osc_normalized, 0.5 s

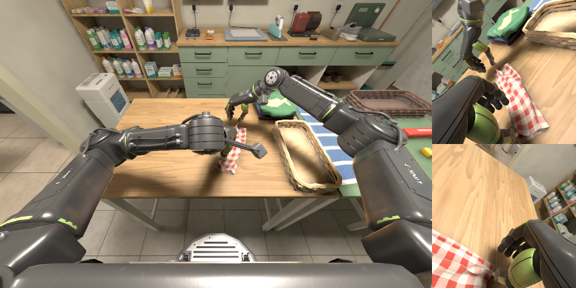R 599 -86 62, 2 6 -100, 36 93 7, 24, tips 15 27 124, 21 66 125, 4 67 125, -13 67 122, -28 69 109. L 390 -38 90, 5 -2 -100, -93 35 -5, 38, tips 15 -20 125, 21 -73 126, 4 -73 125, -13 -73 122, -28 -76 109. Base. Head 0 50. Camera 100 -1 478, 64 0 -77, 0 -100 0

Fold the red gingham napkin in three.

[-0.007, -0.016, 0.023, 0.003, 0.005, -0.264, 0.50, 0.000, 0.000, 0.000, 0.000, 0.000, 0.000, 0.000, 0.000, 0.000, 0.000, 0.000, 0.000, 0.000, 0.000, 0.000, 0.000, -0.005, -0.051, 0.001, 0.003, -0.033, 0.20, 0.000, 0.000, 0.000, 0.000, 0.000, 0.000, 0.000, 0.000, 0.000, 0.000, 0.000, 0.000, 0.000, 0.000, 0.000, 0.000, 0.000, 0.000, 0.000, 0.000]
